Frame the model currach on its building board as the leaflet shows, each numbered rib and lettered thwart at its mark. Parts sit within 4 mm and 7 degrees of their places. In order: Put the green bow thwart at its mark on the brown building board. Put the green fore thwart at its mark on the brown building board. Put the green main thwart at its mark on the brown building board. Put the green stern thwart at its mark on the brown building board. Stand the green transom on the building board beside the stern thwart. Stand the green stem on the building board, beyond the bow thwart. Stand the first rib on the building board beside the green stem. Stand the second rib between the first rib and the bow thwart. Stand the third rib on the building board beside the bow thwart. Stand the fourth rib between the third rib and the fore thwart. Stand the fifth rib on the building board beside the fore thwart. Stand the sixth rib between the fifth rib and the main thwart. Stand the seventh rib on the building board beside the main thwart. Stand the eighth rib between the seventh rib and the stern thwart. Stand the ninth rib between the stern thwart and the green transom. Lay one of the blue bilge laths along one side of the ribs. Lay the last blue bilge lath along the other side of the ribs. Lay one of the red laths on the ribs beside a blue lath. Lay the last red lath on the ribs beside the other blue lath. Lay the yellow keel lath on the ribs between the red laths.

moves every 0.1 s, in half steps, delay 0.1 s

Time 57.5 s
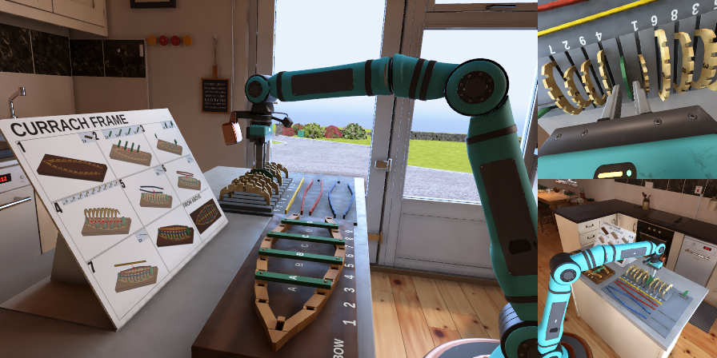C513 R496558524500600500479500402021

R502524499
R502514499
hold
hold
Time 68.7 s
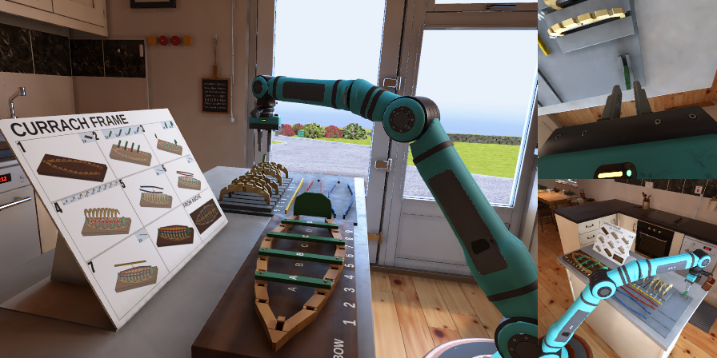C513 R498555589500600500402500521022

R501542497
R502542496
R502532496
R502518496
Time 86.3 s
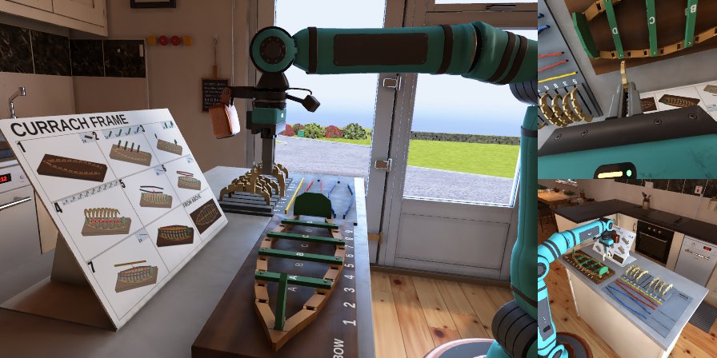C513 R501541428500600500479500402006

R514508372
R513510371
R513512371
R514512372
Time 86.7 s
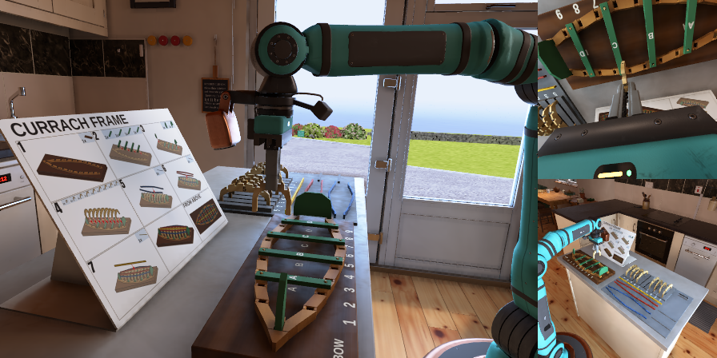C513 R503543405500600500479500402006

R514514372
R514514372
R514518372499500498500
R513518375
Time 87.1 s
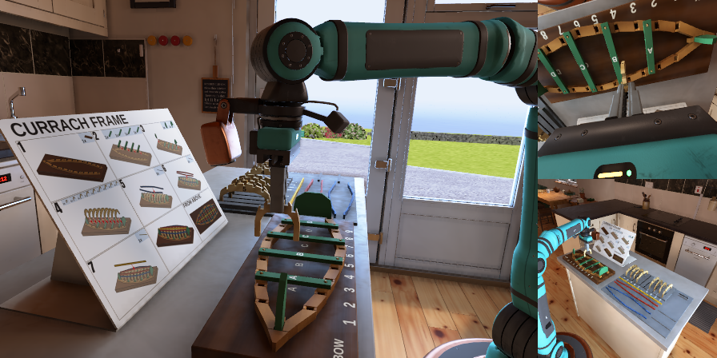C513 R505546382500600500479500402006

R512520381
R511522391
R511526409
R508526432
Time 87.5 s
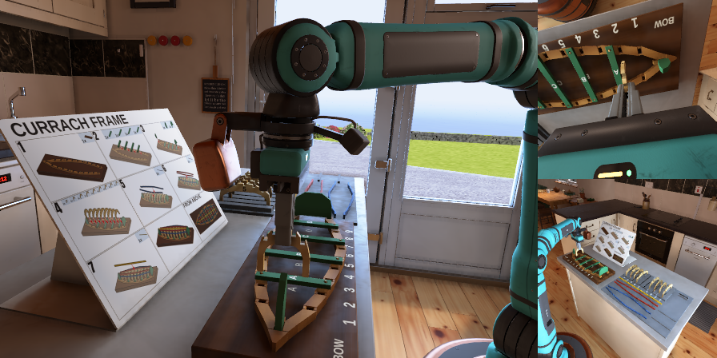C513 R507550361500600501479501402005

R506520459
R504514479
hold
hold
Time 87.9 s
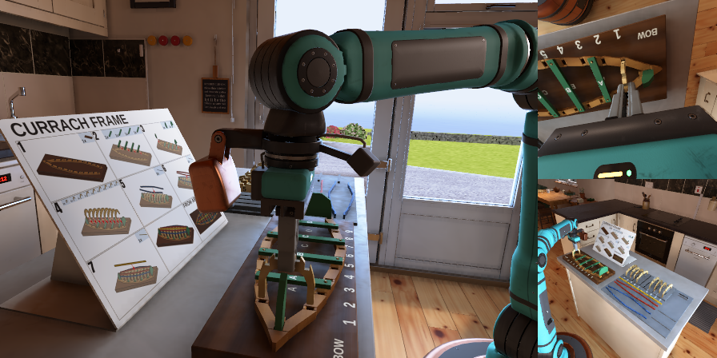C513 R507554354500600500479500402005

hold
hold
hold
R502498503
R503498505
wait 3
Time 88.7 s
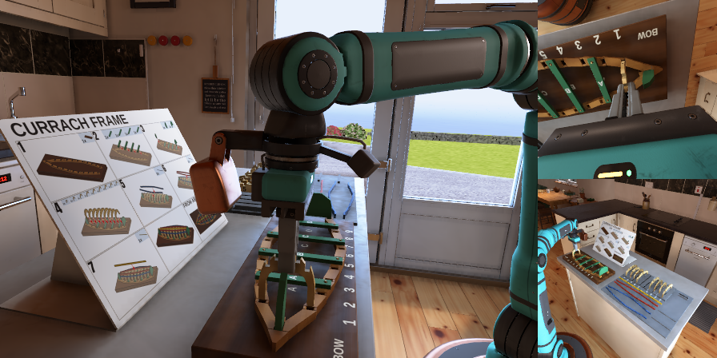C513 R507554354500600500479500402005

R502500503
R502502503
R502506503
R501510502
R501512502
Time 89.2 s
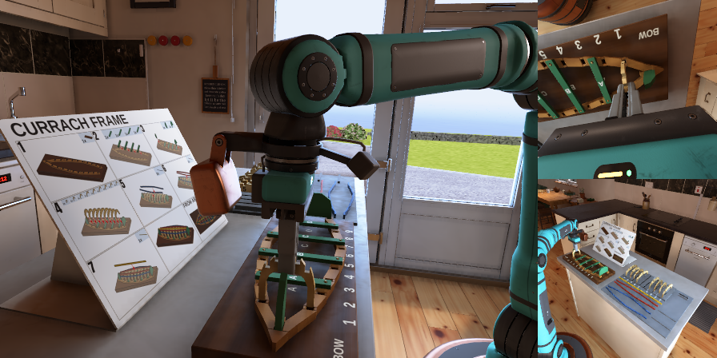C513 R507555354500600500479500402005

R503512501
R503514501
R501516502
hold
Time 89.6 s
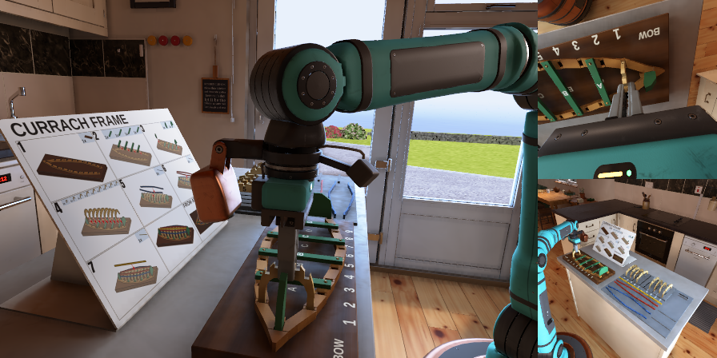C513 R507557354500600500479500402005

hold
R502500503
hold
hold
R504498502500500500510
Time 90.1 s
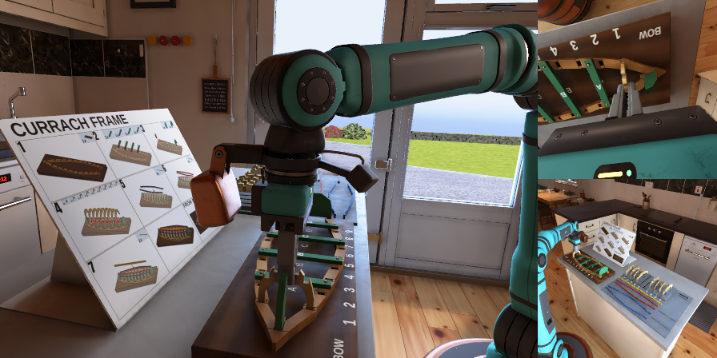C513 R507558354500600500479500402005

R504498502500500500507
hold
hold
R501496502
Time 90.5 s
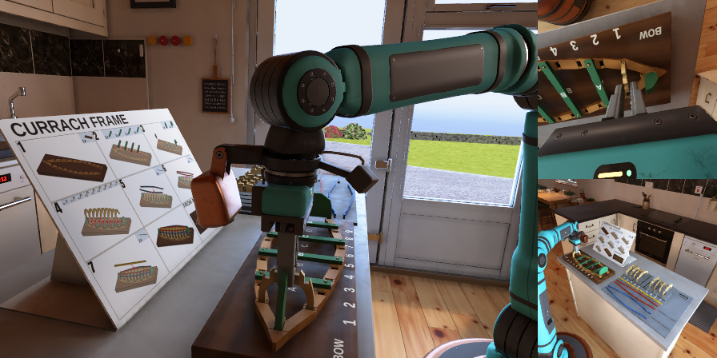C513 R507558354500600500479500402012

hold
hold
R503470501
R504442502
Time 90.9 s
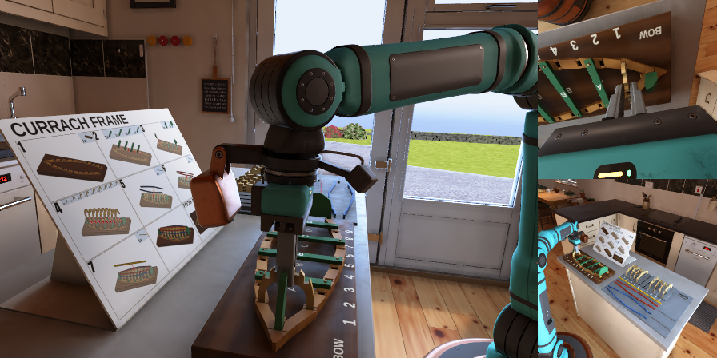C513 R507558354500600500479500402012

R503416512
R502408527501500502509
R500420561
R499438594
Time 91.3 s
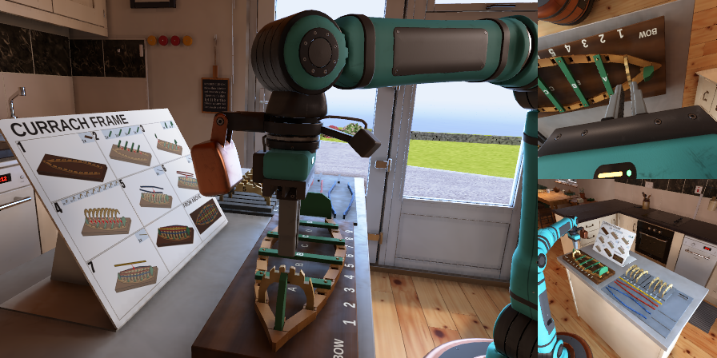C513 R507547356500600500479500402021

R497460621
R498474632
R498484635
R499488637
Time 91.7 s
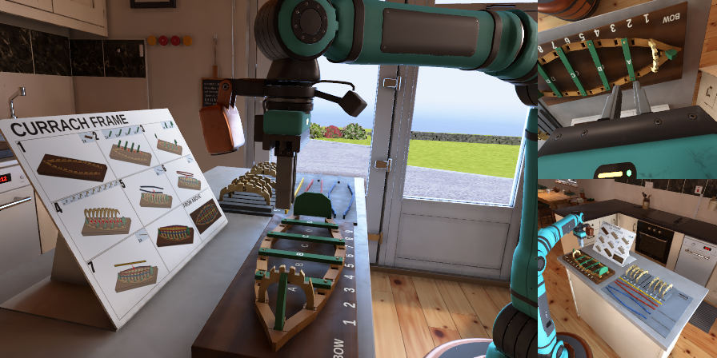C513 R507538374500600500479500402021

R497494638
R497498638
R497500638
R497502638
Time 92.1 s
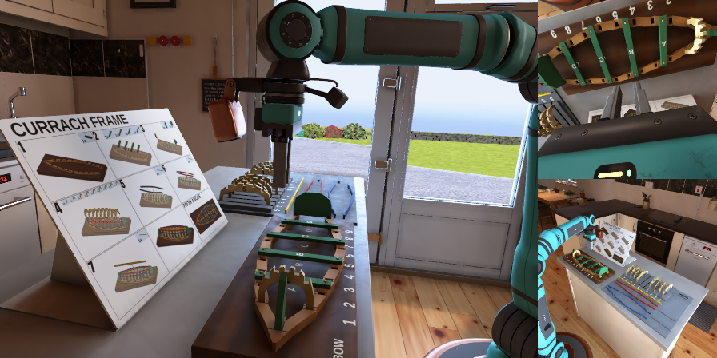C513 R506537398500600500479499402021

R497504638
R497504638
R497504638
R497506638
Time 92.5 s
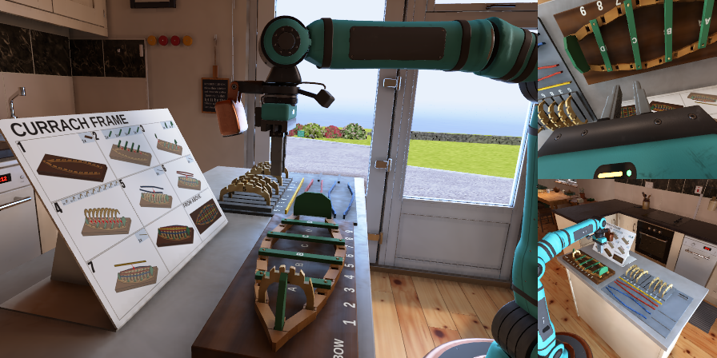C513 R505538422500600499479499402021

R497508638
R499510637
R498510635
R496510636
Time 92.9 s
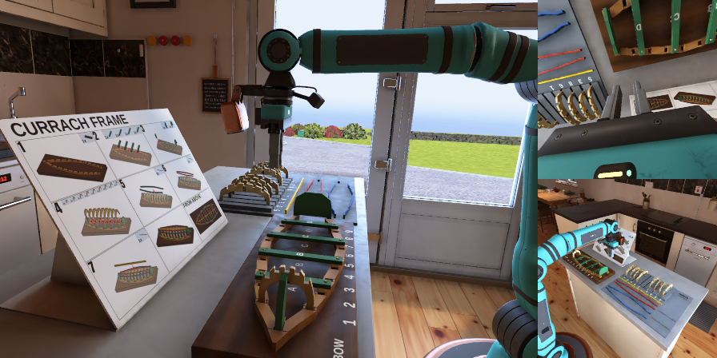C513 R505540446500600499479499402021

R496512636
R496512636
R496510636
R496510636
